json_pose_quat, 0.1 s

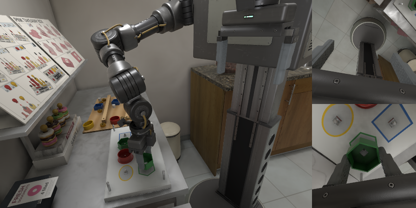R 464 -102 71, 0 0 -100, -84 -54 0, 54. L 321 138 396, 0 0 -100, 0 -100 0, 110. Base. Camera 681 302 506, -52 -73 -44, -79 61 -8
{"right": {"position": [0.464, -0.102, 0.071], "rotation": [0.000, 0.877, -0.481, 0.000], "gripper": 0.054}, "left": {"position": [0.321, 0.138, 0.396], "rotation": [0.000, -1.000, 0.000, 0.000], "gripper": 0.110}, "base": [0.000, 0.000, 0.000]}

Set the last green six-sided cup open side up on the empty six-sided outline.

{"right": {"position": [0.465, -0.103, 0.054], "gripper": 0.050}, "base": [0.000, 0.000, -0.001]}
